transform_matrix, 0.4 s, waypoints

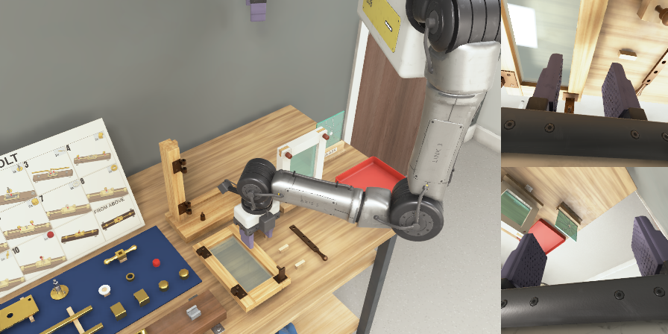R 297 -342 438, 0 0 -100, 0 -100 0, 94. L 355 146 93, 0 0 -100, -86 -51 0, 45. Camera 461 921 977, -9 -75 -65, -99 12 0
right matrix: 1.000 0.000 0.000 0.297 0.000 -1.000 0.000 -0.342 0.000 0.000 -1.000 0.438; gripper: 0.094
left matrix: 0.507 -0.862 -0.001 0.355 -0.862 -0.507 -0.001 0.146 0.000 0.001 -1.000 0.093; gripper: 0.045

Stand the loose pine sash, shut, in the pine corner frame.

left matrix: 0.505 -0.863 0.001 0.355 -0.863 -0.505 0.000 0.146 0.001 -0.001 -1.000 0.083; gripper: 0.038
